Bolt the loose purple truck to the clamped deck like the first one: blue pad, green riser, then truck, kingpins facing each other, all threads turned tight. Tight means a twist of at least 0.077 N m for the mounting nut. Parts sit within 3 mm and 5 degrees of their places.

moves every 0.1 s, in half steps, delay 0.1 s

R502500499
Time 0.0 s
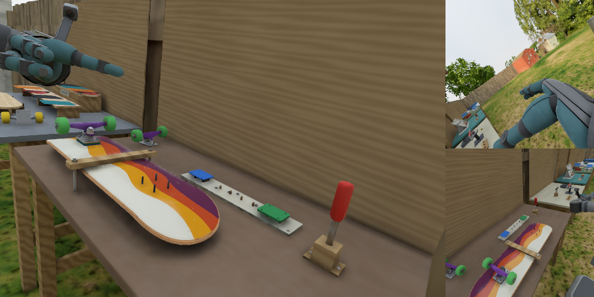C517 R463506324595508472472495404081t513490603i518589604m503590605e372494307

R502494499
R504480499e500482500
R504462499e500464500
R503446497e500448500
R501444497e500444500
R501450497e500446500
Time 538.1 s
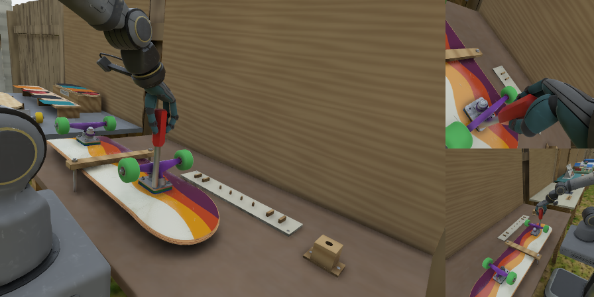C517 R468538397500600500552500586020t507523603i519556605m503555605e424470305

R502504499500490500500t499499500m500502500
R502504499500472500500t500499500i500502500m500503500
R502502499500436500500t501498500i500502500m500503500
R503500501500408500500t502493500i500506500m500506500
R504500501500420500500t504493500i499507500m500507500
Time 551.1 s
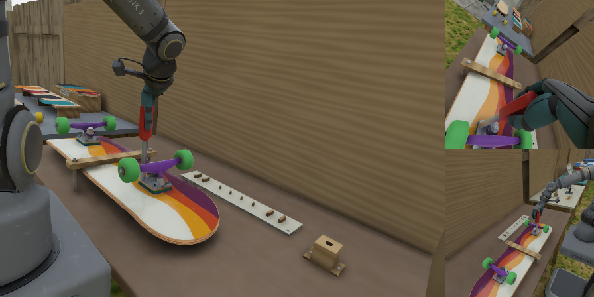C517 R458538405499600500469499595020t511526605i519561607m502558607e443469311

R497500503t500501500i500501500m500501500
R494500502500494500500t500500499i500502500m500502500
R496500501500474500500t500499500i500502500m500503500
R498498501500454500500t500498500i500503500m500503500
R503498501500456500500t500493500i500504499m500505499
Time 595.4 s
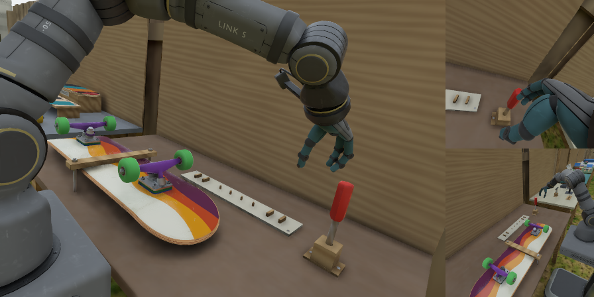C517 R549536366490595529595501531055t513505605i518573605m503573606e454478354

hold
hold
hold
hold
hold
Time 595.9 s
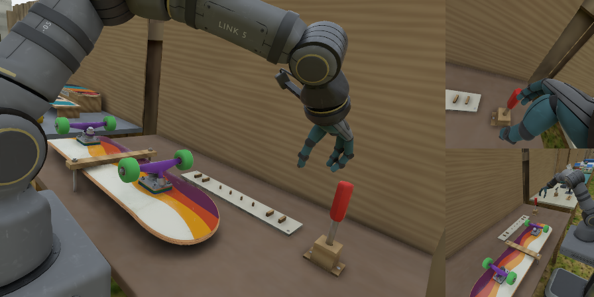C517 R549536366490595529595501531055t513505605i518573605m503573606e454478354

hold
hold
hold
hold
hold
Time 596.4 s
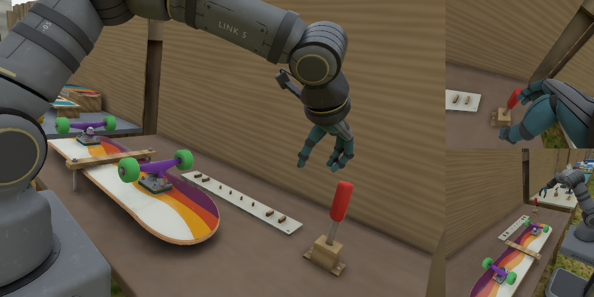C517 R549536366490595529595501531055t513505605i518573605m503573606e454478354

done
